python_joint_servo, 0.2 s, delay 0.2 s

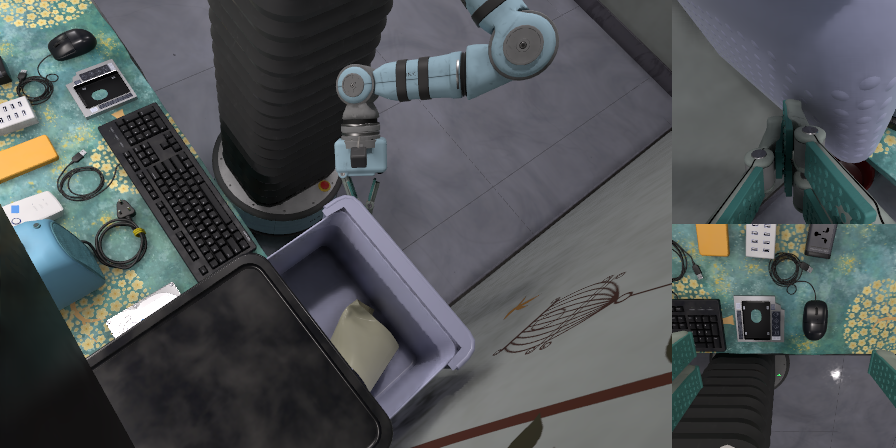R joints 68 0 46 0 -114 0, 552 -212 367, 0 0 -100, 0 -100 0, 120. L joints -48 78 130 -1 -88 -76, 249 538 282, 35 73 -59, 76 -59 -28, 0. Torso joints 503. Camera 559 669 982, -35 -21 -91, -79 58 18
right.servo_j([1.185, -0.001, 0.802, -0.001, -1.986, 0.000])
right.gripper.move(0.120)
left.servo_j([-0.838, 1.361, 2.265, -0.021, -1.528, -1.322])
left.gripper.move(0.000)
torso.move(0.503)

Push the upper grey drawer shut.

right.servo_j([1.190, 0.000, 0.790, 0.000, -1.980, 0.000])
left.servo_j([-0.475, 1.175, 2.084, 0.085, -1.332, -1.732])
